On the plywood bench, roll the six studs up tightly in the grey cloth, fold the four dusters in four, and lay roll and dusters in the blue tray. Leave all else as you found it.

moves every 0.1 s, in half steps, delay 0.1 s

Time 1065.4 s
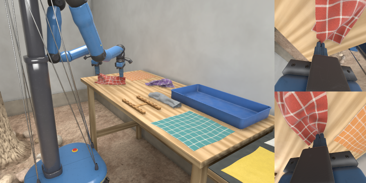C519 R472607655503599516521484596002e442549571 L421604666504599517479517404002e355560610

R499522513488500503500 L497516512492500501500
R497522514486502504500 L497516512492500501500
R497522512486502502500 L497516512492500501500
R499520512486500502500 L497514512493500503500
R500518509486500504500 L497512508493500503500
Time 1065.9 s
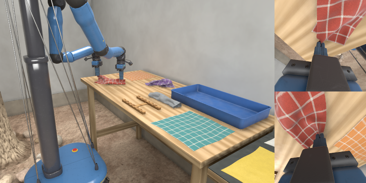C519 R471614659501600504522496598002e444541581 L420609670502600509479509403002e359560611

R500514504490500502500 L498510505494500501500
R499512503494500501500 L500508504496500502500
R498512501 L499504503498500501500
R499512498 L499502498
R499512498 L499502498
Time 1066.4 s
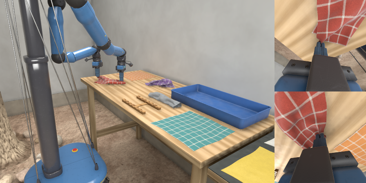C519 R471617660500600497522503598002e447532591 L420611671501600505479505402002e362561613

R500508500
R499508498
hold
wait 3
L501502502
hold
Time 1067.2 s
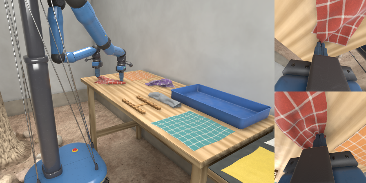C519 R471618660500600497522503598002e447531591 L419611671501600505479505402002e362561613

hold
hold
R499504503503500501510
R501500506504500500515
R501500508504500498500
R501502508504500498524
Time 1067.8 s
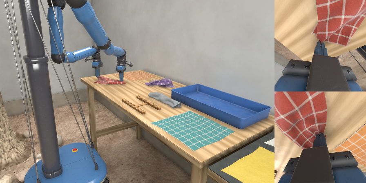C519 R471618661499600499522502598002e447532591 L419612671501600505479505402002e362561613

R501502508504500500500
R503500507504500500507
R503498507504500498500
R501498506504500498500
R499494503
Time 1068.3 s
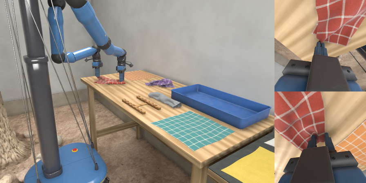C519 R472618663500600502521498598030e447531591 L420612671501600505479505402002e362561613

R500488500
R500482500
R500478500
R500478500
R499480498
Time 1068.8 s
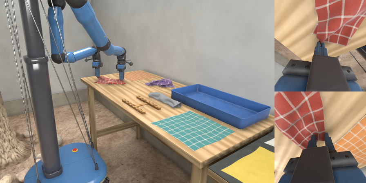C519 R472615664501600503521497598030e446534589 L420612671501600505479505402002e362561613

R499486498
R500490500
hold
hold
hold
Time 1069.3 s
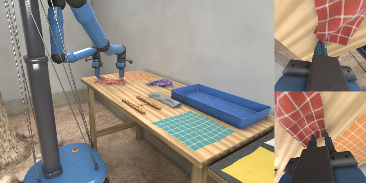C519 R472611663501600503521497598030e446535588 L420612671501600505479505402002e362561613

R501500502500500500503
R501500506502500499506
R500502509504500498500
R500502509504500500509
R501502508504500500500
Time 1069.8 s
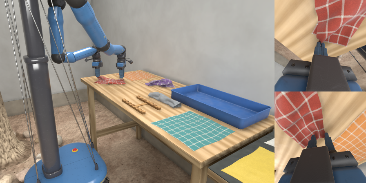C519 R472611665501600504521496598030e446535588 L420612671501600505479505402002e362561613

R501504508504500498500
R500506504
R500504504502500499500
R499504503
R500508500
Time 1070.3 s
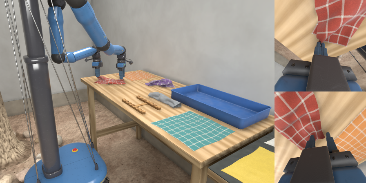C519 R472612667502600507521493597039e446534589 L420612671501600505479505402002e362561613

R500510500
R500510500
R499510498
R500510500
R500510500
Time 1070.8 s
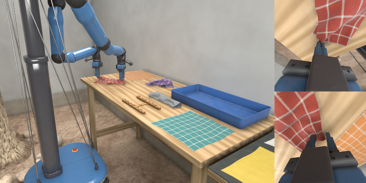C519 R472615666502600507521493597039e446533590 L420612671501600505479505402002e362561613

R500508500
R500508500
R500506500
hold
hold
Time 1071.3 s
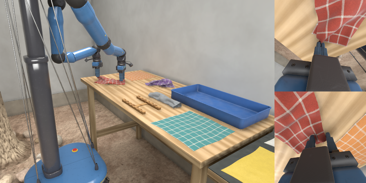C519 R472617667502600507521493597039e447531591 L420612671501600505479505402002e362561613

R500500500
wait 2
R500502500498500501500
R500502500495500502492
R499502498494500501500
R499502494494500501490
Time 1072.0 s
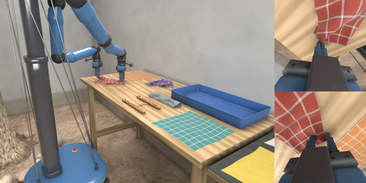C519 R472618667501600505521495598039e448528594 L420612671501600505479505402002e362561613

R499502492495500502500
R499498494496500502490
R497498493
R497500493498500501490
R498500495498500501490
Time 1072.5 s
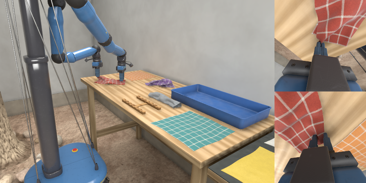C519 R471618665500600501521499598016e448526595 L420612671501600505479505402002e362561613

R500500496500500500497
R499502494
R499500494500500500495
R499500494500500500495
R499500492
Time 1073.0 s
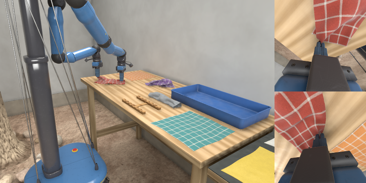C519 R471618663500600501521499598004e448529593 L419612671501600505479505402002e362561613

R498500495
hold
hold
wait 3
R500502500
hold
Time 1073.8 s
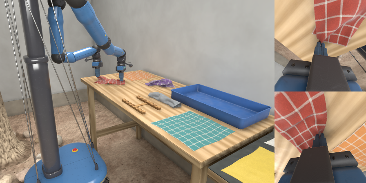C519 R471618663500600501521499598004e447531591 L420612671501600505479505402002e362561613

R500500500
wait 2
R500496500
R500492500502500499500
R500488500504500498500
R500486500504500498500
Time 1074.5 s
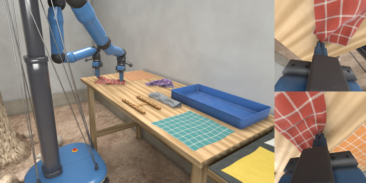C519 R471617663500600501521499598004e447532591 L420612671501600505479505402002e362561613

R501484502504500500500
R500482500504500500500
R500482500505500498500
R499484498505500498500
R499486498
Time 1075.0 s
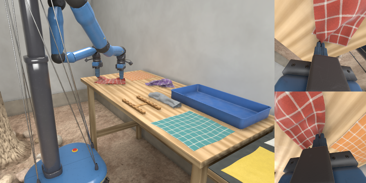C519 R471613663501600506521494598004e445537586 L420612671501600505479505402002e362561613

R500490500502500499500
hold
hold
hold
hold
R500498500 L500498500
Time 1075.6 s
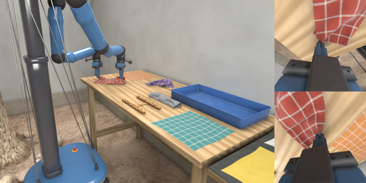C519 R471611663502600507521492597004e445539584 L420612671501600505479505402002e362561613

Re501512497 L500496500e501510502
R500498500e500524496 Le503520503
Re499532494 Le503528503
Re500536496 Le504532505
Re498538496 Le505536507
